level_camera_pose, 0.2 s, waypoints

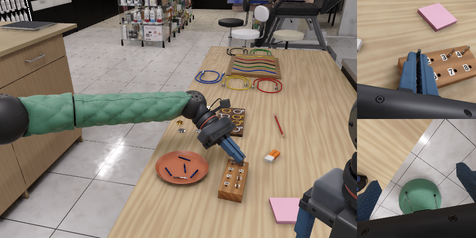R 197 339 223, 0 100 0, 58 0 -81, 110. L 164 495 676, 62 50 -61, -70 0 -72, 4. Camera 547, -1 48 88, 100 2 0
R549585306500600500558500419110 L541624419562550439430500428004

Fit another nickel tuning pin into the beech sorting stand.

L541624419562550439430500428000
